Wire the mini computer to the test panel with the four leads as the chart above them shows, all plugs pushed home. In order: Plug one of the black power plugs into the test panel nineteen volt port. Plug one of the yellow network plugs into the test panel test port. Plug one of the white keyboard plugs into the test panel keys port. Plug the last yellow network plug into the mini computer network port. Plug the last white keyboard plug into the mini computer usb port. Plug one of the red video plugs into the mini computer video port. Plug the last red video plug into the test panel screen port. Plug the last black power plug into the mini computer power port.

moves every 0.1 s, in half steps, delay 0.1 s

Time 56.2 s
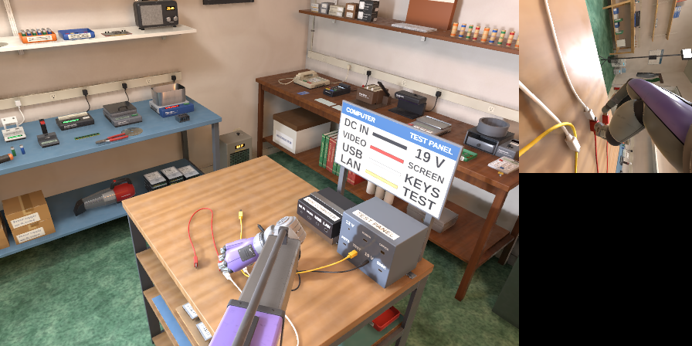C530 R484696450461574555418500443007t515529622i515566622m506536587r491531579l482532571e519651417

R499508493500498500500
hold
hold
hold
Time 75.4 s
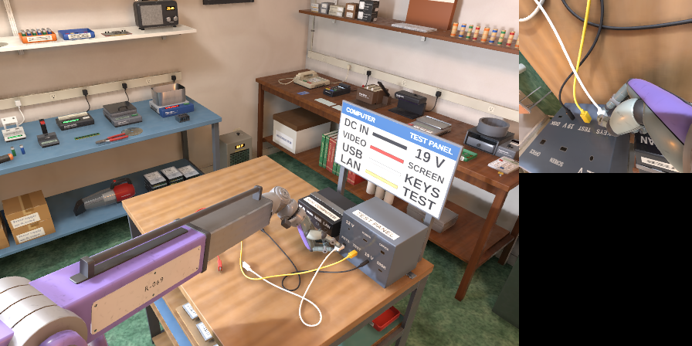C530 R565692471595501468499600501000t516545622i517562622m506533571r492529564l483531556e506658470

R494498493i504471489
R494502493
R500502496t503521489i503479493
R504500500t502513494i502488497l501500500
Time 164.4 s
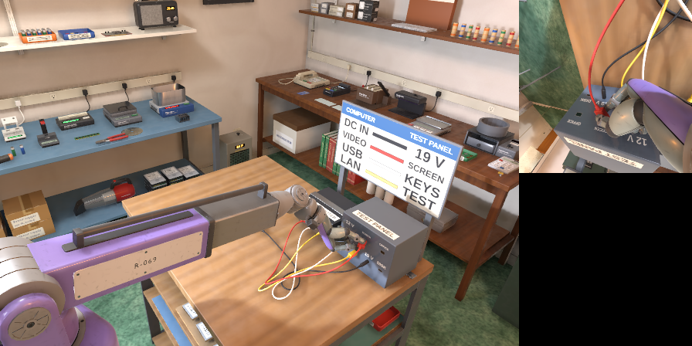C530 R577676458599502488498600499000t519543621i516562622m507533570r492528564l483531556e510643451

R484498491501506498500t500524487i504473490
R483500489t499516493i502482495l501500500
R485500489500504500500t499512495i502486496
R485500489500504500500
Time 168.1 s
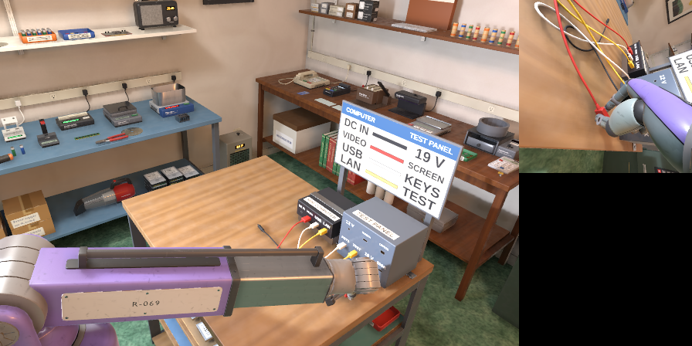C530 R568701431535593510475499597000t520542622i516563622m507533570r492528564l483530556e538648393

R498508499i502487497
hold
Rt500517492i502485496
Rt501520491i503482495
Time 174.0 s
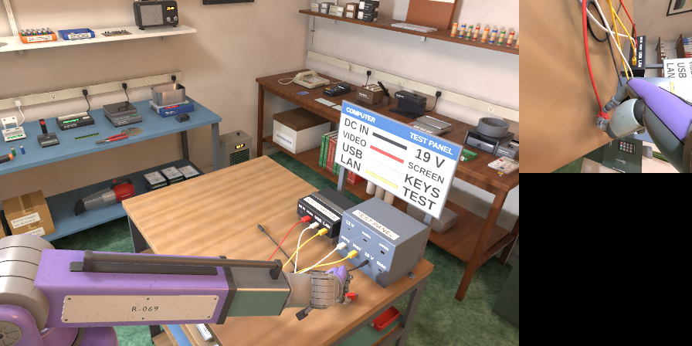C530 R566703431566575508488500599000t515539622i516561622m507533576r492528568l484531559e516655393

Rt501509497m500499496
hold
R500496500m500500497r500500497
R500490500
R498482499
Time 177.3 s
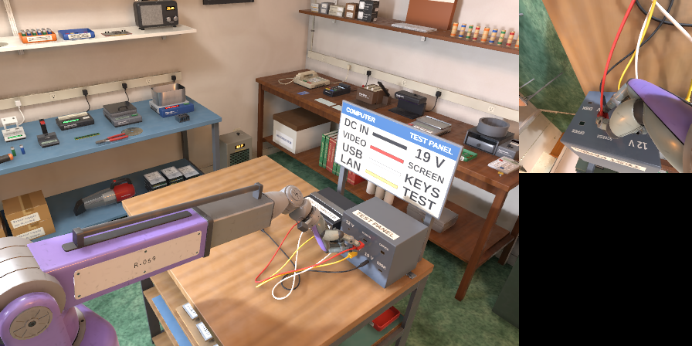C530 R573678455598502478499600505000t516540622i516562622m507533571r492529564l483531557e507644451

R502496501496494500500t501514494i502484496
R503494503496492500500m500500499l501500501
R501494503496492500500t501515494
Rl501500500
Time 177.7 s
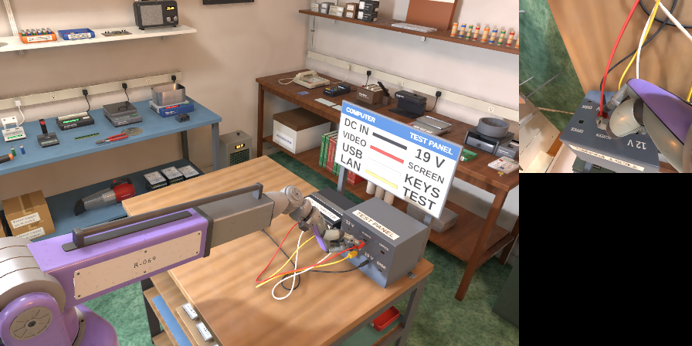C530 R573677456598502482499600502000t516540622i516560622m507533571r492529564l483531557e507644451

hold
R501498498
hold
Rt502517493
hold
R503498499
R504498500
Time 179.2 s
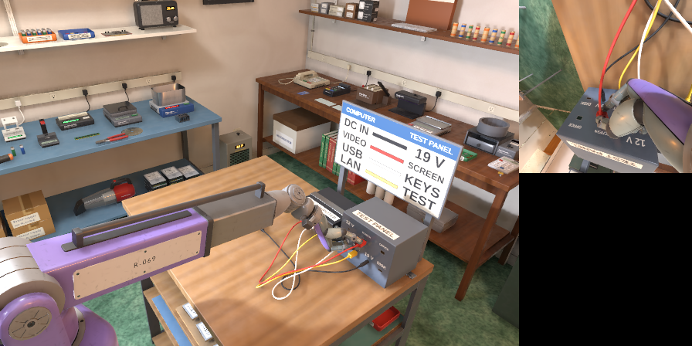C530 R575677457599502483498600501000t518541621i518561622m507533570r492529564l483530557e509644452

hold
hold
Rt504531481i507465484
R506496502t504532480i507464483
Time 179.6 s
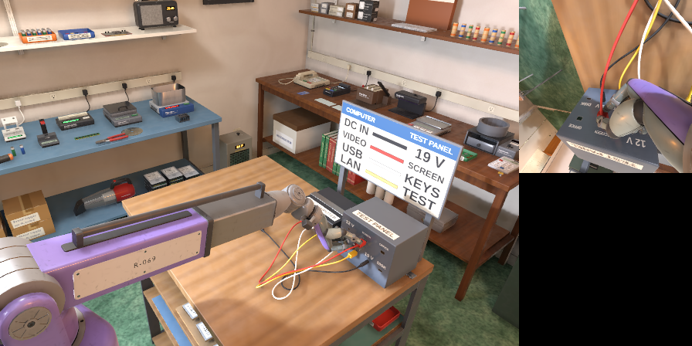C530 R575677457599502483498600501000t517541621i516561622m507533570r492529564l483530557e509644452

R507496503t504533480
R507496505t504532480
R507496505
hold
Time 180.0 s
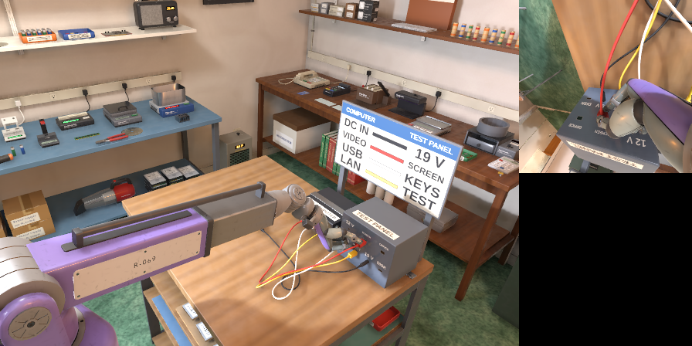C530 R575677457599502483498600501000t517542621i516561622m507533570r492529564l483530557e509643452

hold
R509496504500496500500
R511496505501494498500
R515496506501492498500
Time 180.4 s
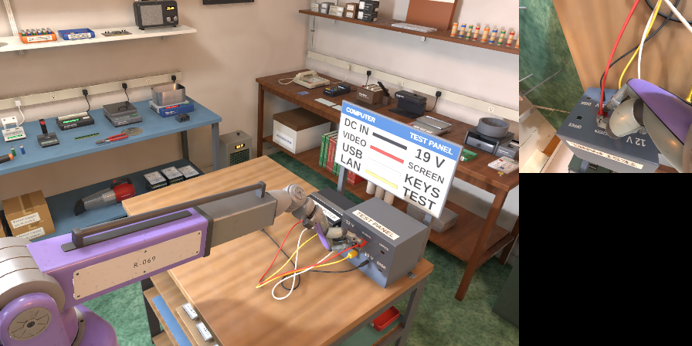C530 R576677457599502484498600501000t517542621i516561622m507533570r492529564l483530557e509643452

R516498509501492498500
R518496510501492498500
R516496509501492498500
hold
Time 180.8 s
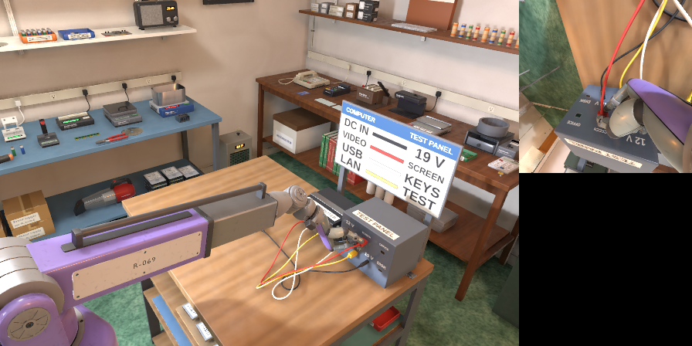C530 R577677458599502489498600501000t517542621i516561622m507533570r492529564l483530557e510643450

hold
hold
R506500500t501517492i503481494r500500499
R500500496t499500500i500501500r500500499l501500500
R500500496t500499500r499500500l499500500
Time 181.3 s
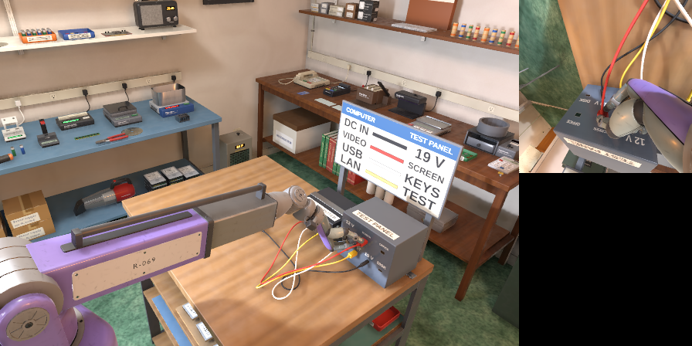C530 R576677458599502490498600501000t517542621i517562622m507533570r492529564l483531557e509643449

Rr499500500l500500501
Rt501500499i499500500r499500500l500500501
Rt501500499i500501500r501500500l501500500
Rt501496500i500504501m500500501l501500501
Rt500489500i500506500m500502505r500500503l500500502
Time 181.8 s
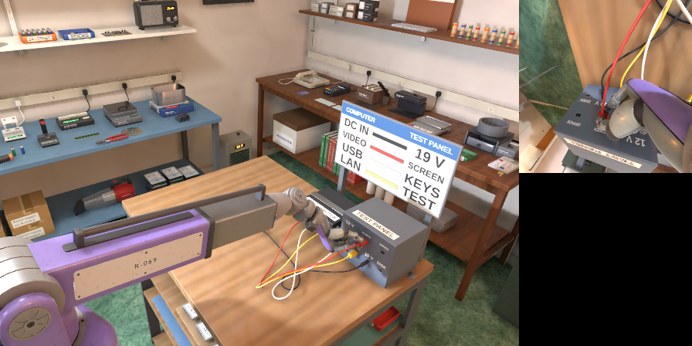C530 R577677457600501490499600501000t517539621i516564623m507533570r492529565l483530557e509644449

Rt499489500i499504500m500501510r499502510l500501509
Rt498493501i499501500m500502512l500501507
R496498498i499498500r499501506l500502509
R493498497i500498500m499502504r500501503l500501506
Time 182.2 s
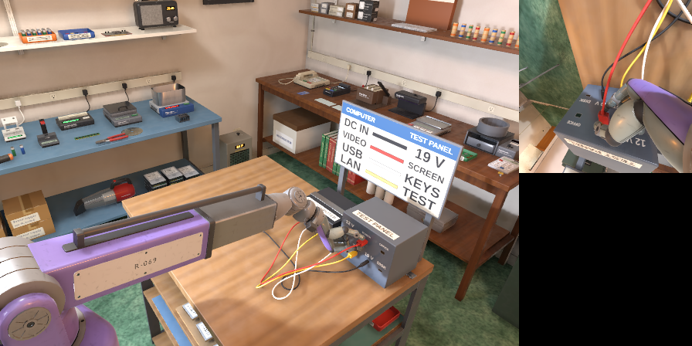C530 R577677457600501490499600501007t516529621i515568623m507534579r492530573l482531563e509644449

R482498497m499502504r500501503l500501502
R474498496i500499500r500501503l500501502
R464494494l500501502
R455488488l500500503
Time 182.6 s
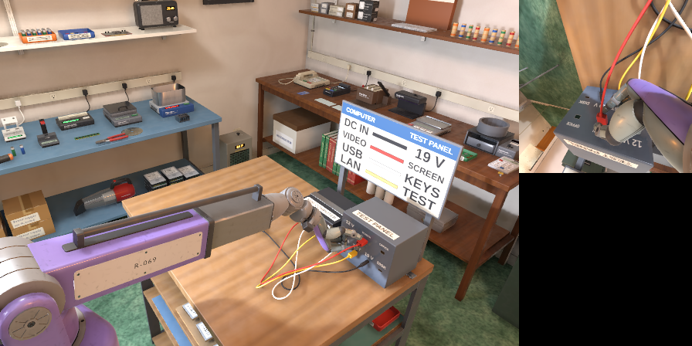C530 R573677457600501490499600501008t516528622i515567623m506536585r492531577l482532568e506643449

R451480482m500500501
R455474479
R463472480
R475476483
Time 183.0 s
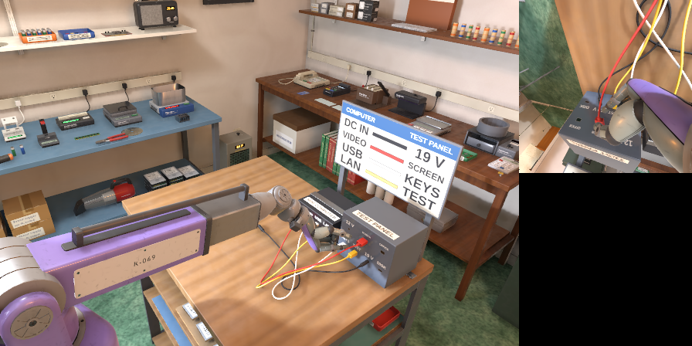C530 R564673454600501491499600501008t515529622i515566623m506536587r492531578l482532570e496639444

R486484488
R494492493
hold
hold
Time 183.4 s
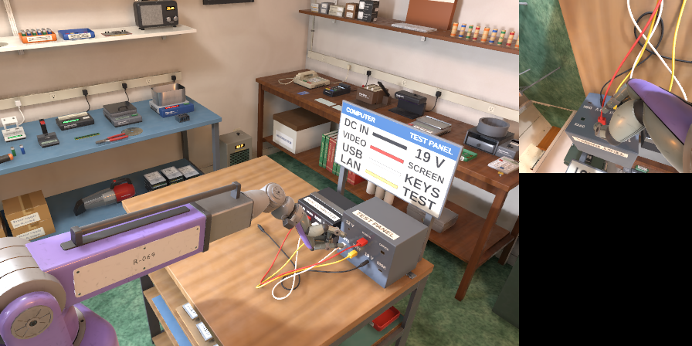C530 R561670452600501490499600501008t515529622i515566623m506536587r492531578l482532570e494638443

B500500499
B503504491
B508511477
B514519461
B519524447
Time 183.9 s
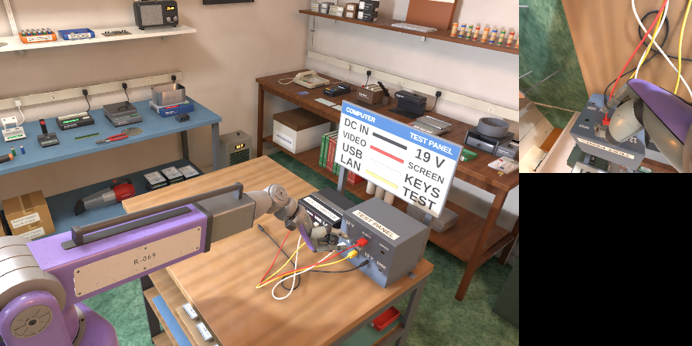C530 R564670448599501487499600501008t515529622i515566623m506536587r492531578l482532570e496638442

B523528438
B525530433
B525531432
B523529436
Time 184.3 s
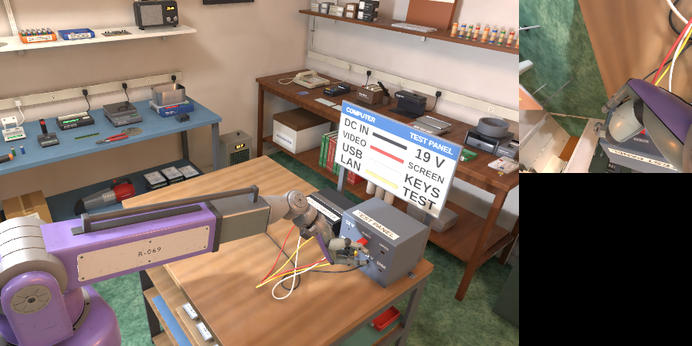C530 R576670430594501467499600501008t515529622i515566623m506536587r492531578l482532570e510638436

B519524445
B515519458
B509512474
hold
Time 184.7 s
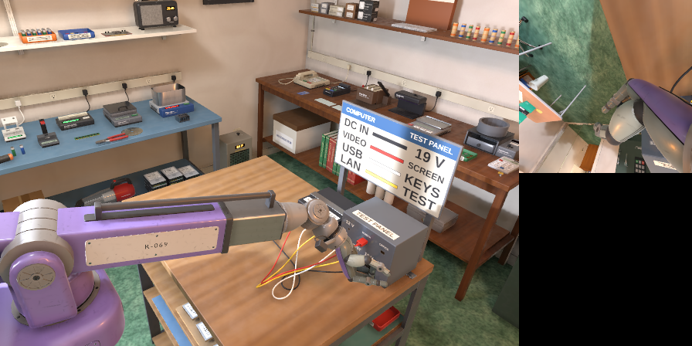C530 R582670415589501454499600501008t515529622i515566623m506536587r492531578l482532570e517638431

hold
hold
hold
hold
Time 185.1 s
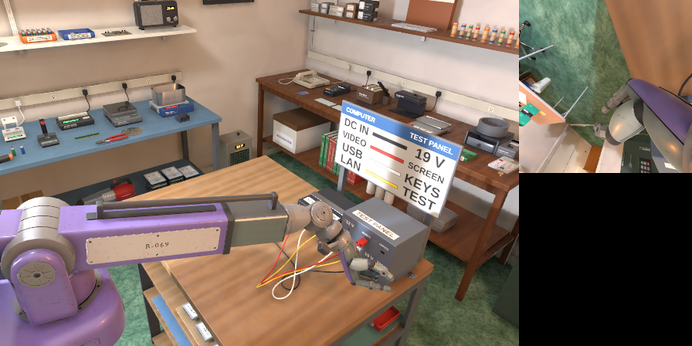C530 R582670413588501453499600502008t515529622i515566623m506536587r492531578l482532570e517638431

Rt500498500i500503500
Rt499489502i499514500
Rt499475502i500527499
Rt500467500i501532496
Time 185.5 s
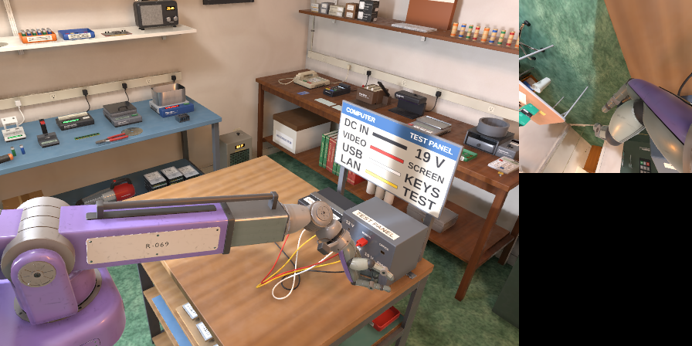C530 R582670414588501453499600501017t515523623i515574623m506537587r492531578l482532570e517638431

Rt500472498i501524496
hold
hold
hold
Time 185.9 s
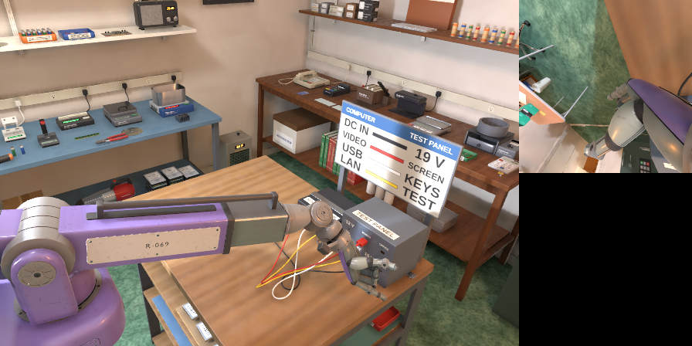C530 R582670414588501453499600501063t515492622i516602619m506537587r492531578l482532570e517638431

R492500508506504500500i500499500
R483502519513512501500t501504500i500496501
R469506539523522501500t501507500i500493502
R459510557532530502500t500510500i499491503
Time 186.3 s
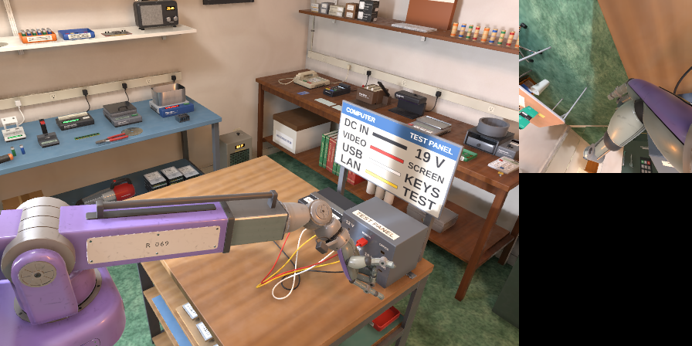C530 R580671416586505449499600507061t515492622i516600619m506537587r492531578l482532570e516637435

R448512574542538502500t500510499i500491501
R440514583549544503500t500510495i500490494
R435514590554548505500t500512488i500489488
R435516590554550505500t500510487i501489484
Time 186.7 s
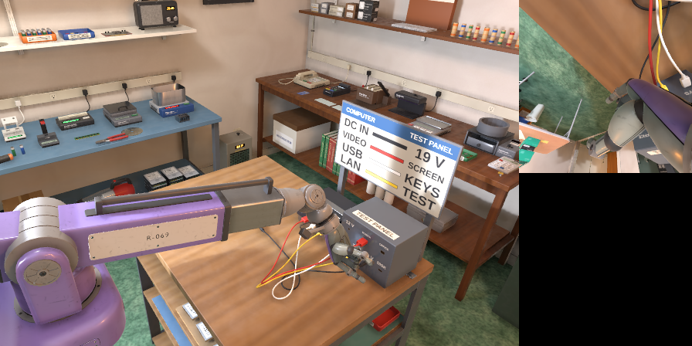C530 R569675430570523432503594535042t515505619i515588619m506537587r492531578l482532570e513632447

R435514588554550505500t500510489i501490489
R434516587554550505500t501509493i502490494
R434516585557550504500t501510495i501490498
R434516585557550504500t502510497i501495500
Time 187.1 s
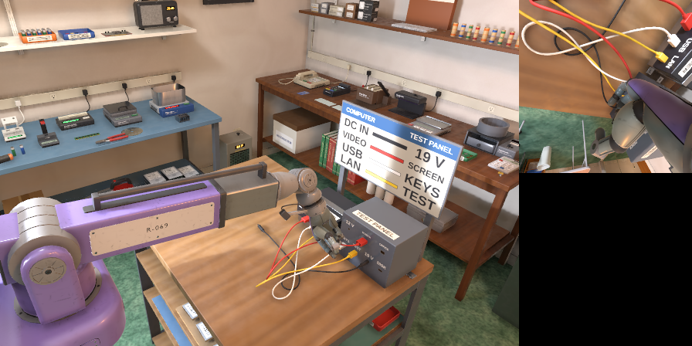C530 R555679448544551426517576563022t516518606i517574605m506536587r492531578l482532570e509628455

R435516583557550504500t501504498i501495500
R432516585556550506500t501504499i501496500
R433516583554550505500i500497500
R431516582555550503500t500503500
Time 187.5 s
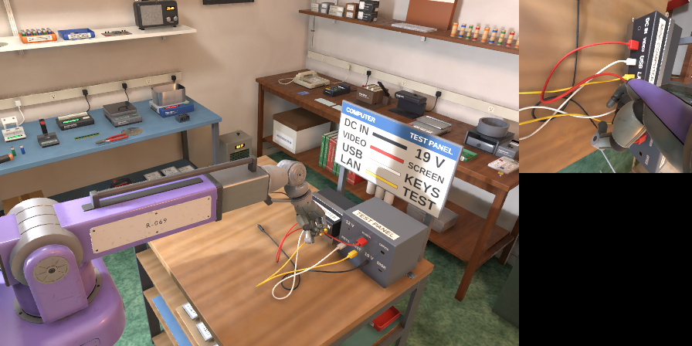C530 R541683465519578440540550577011t517526604i518568605m506536587r492531578l482532570e502627459

R432518580557550504500t499500500i500498499r500500499
R432518580557548504500t500502499i501495498m500499497r500499497l501500498
R433520578557548504500t500501500i500499500m501500500r500500499l500500501
R432522576554548505500i500499500l500500501
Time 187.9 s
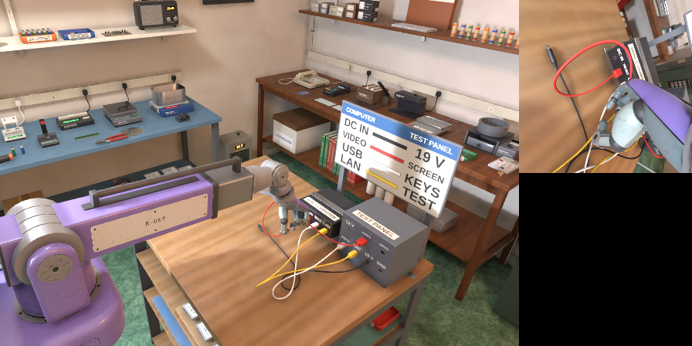C530 R527688483501595469565523573007t517528603i518565604m506536585r492531577l482532569e490631460

R437524569550544504500i499503501m500501502
R442530562544540503500
R457532545534530501500
R470534531525520502500
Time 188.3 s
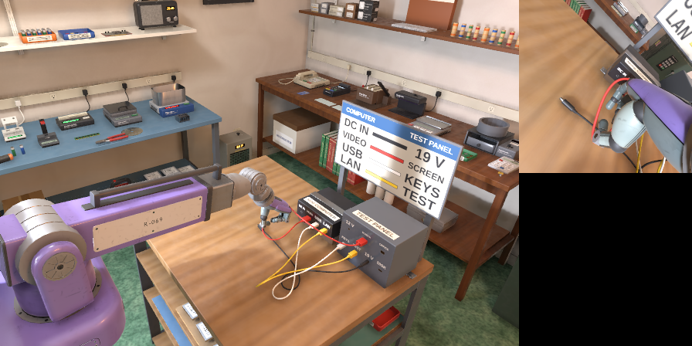C530 R515693496494600498582506557008t517528604i518566605m506537587r492531578l482532570e480637461

R485528515513510501500
R494520504
R498510499
hold
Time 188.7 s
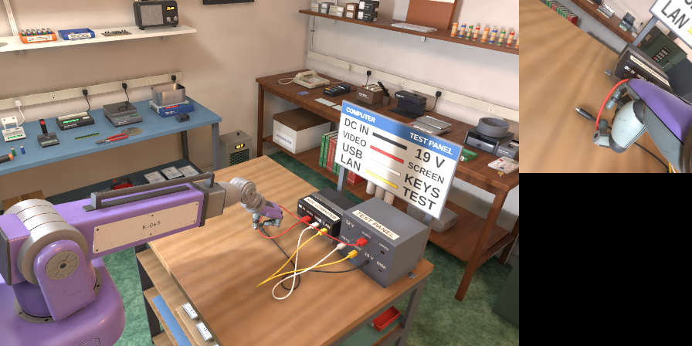C530 R512699501494599509587501549008t517529604i518567605m506537587r492531578l482532570e475643461

hold
R501498498
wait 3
R501498498
hold
hold
R495504507503502499500
R490510513
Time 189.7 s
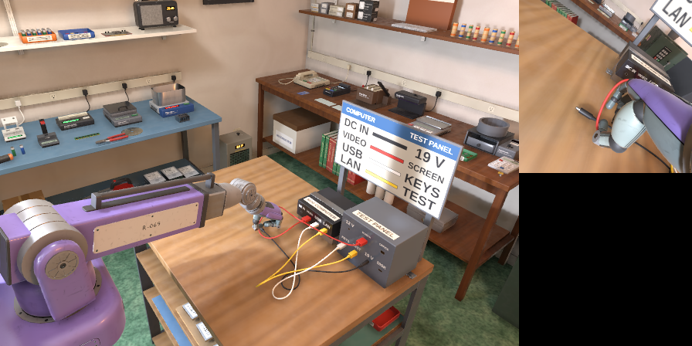C530 R512699501494599510587501549008t517529604i518567605m506537587r492531578l482532570e475644462

R485520520503502499500
R485528520502504501500
R488530512i500499500
R494528504
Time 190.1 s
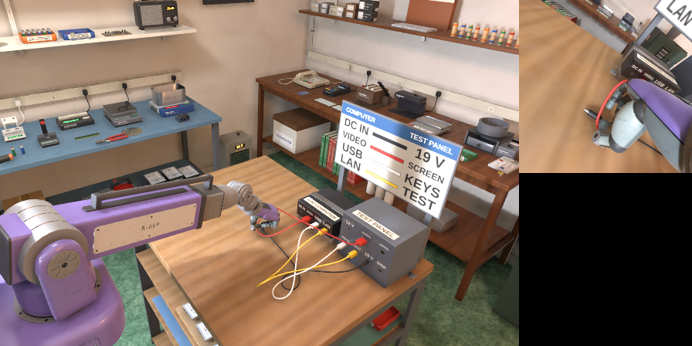C530 R509704505494599512588500547008t517529604i518567605m506537587r492531578l482532570e473648465

R498520499t500500501
R500512500
hold
Rt500499501i500500501
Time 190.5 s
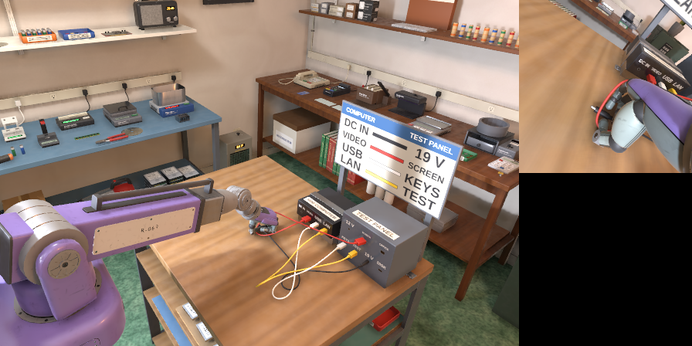C530 R509707505494599512588500547007t518529604i518566605m506537587r492531578l482532570e473651465

hold
Ri500501500
Ri500501500
Rt500503500i501496499
Rt500504500
Ri501495499
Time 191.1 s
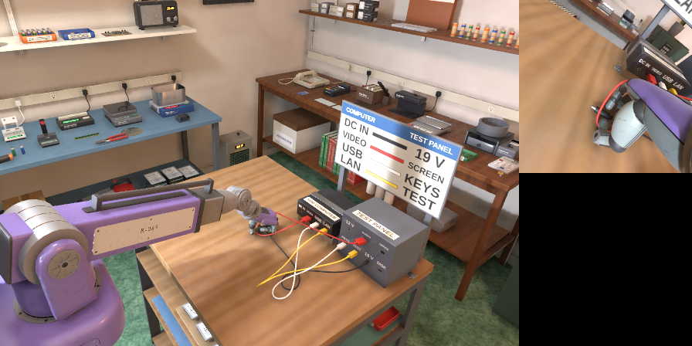C530 R509707505494599512588500547006t517530604i518565605m506537587r492531578l482532570e473651465

R500500500t500504500i500495499
Ri500495499
Ri500496499
Rt500503501i501496499
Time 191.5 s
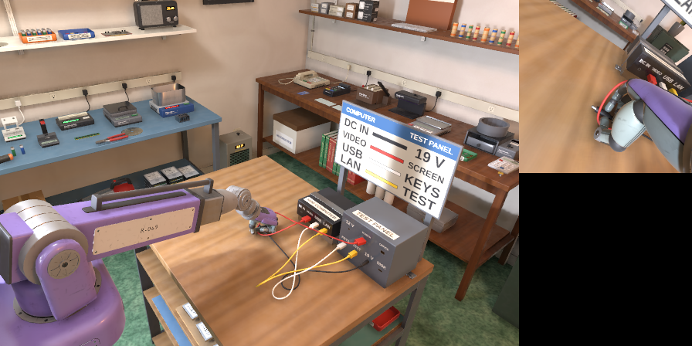C530 R509707505494599512588500547000t517534603i519558604m506537587r492531578l482532570e473651465

Rt500503501i501496499
Rt500504500i501496499
R501500498t500504498i500496498m500499499
Rt500505498m500499497r500499497l501500498
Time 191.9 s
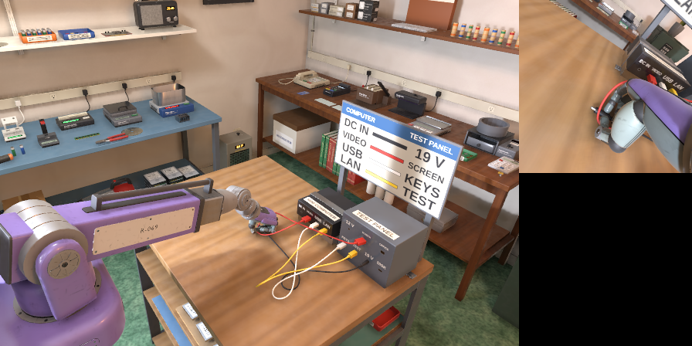C530 R509707505494599512588500547000t518536604i519556603m506537587r492531578l482532570e473651465

Ri501496498m500498496
Rt500504498i501495497r500499496l501500497
Rm500499497
hold
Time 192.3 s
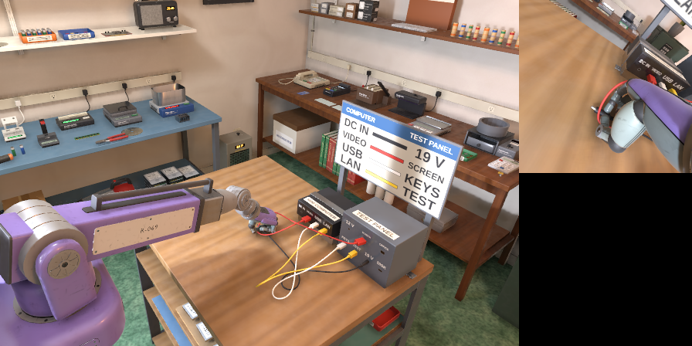C530 R508707505494599512588500547000t518537604i519556603m506535583r492531575l482532567e473651465

hold
R501492498
R503484499
R503470499499504497500
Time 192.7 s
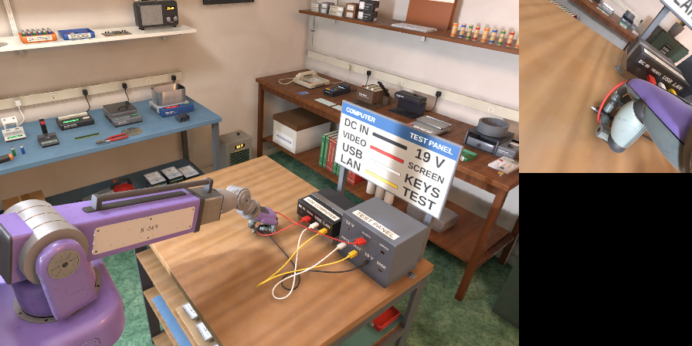C530 R509706505494599512588500547000t518537604i519556603m506535582r492530574l482532567e473650465

R503460497499508497500
R506454496498518495500
R510452498499530493500
R512458496498542490500
